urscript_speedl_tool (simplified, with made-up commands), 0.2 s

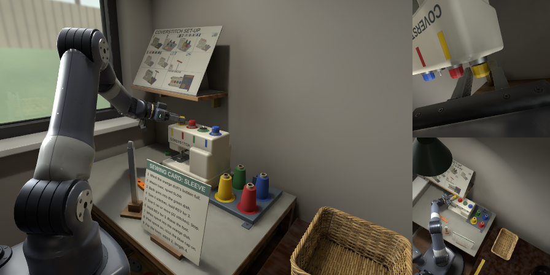R -101 260 966, 88 29 38, -40 1 92, 35. Base. Camera 520, 1 33 94, 100 -4 0

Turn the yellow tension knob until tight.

speedl(in_tool([0.008, 0.003, -0.005, 0.10, -0.55, 0.03]), a=5)
rq_move(174)
set_base([0.000, 0.000, 0.00])
